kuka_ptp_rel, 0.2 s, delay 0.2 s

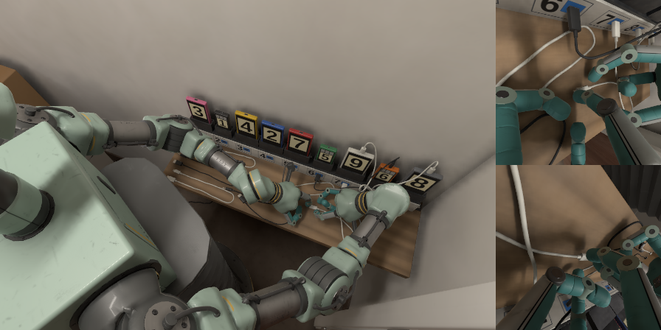R joints 44 18 -24 51 108 -127 -62, 522 -179 818, -27 53 -81, -37 72 59, 31, tips 0 29 102, 18 10 147, -19 10 146. L joints 45 7 -84 92 32 -73 -106, 496 -137 823, 55 -40 -73, 59 -43 68, 10, tips 0 0 146, 16 -10 108, -17 -10 109. Torso joints 449. Base. Camera 169 -295 1705, 28 39 -88, 75 -66 -5

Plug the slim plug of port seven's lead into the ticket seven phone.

R: PTP_REL {A1 0.03, A2 -0.01, A3 0.00, A4 -0.09, A5 -0.02, A6 0.03, A7 -0.07}
R: GRIP(31.2)
L: PTP_REL {A1 -0.12, A2 0.14, A3 -0.11, A4 -0.16, A5 -0.26, A6 0.40, A7 -0.06}
L: GRIP(10.1)
